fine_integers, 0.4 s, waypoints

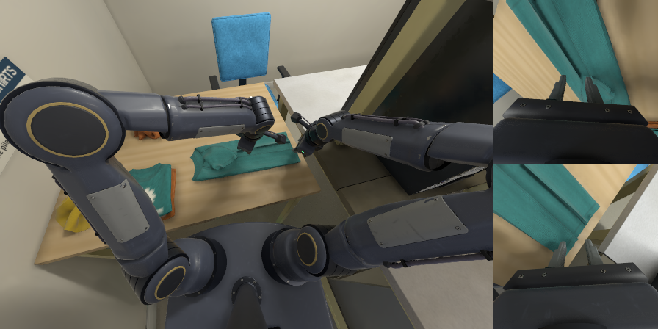R 426 -244 77, 44 7 -89, 73 -60 32, 37. L 427 -46 105, 37 6 -93, -82 48 -30, 37. Base. Head -5 58. Camera 40 -7 585, 53 -4 -85, -9 -100 0
42619,-24355,7659,26094,13185,6553,3712,42740,-4578,10493,-14231,23870,-2051,3671,0,0,0,-858,10130

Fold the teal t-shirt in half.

41241,-24904,7208,29739,7927,5965,3712,48610,-14000,9746,-8804,26949,-404,3671,0,9,2,-860,10129
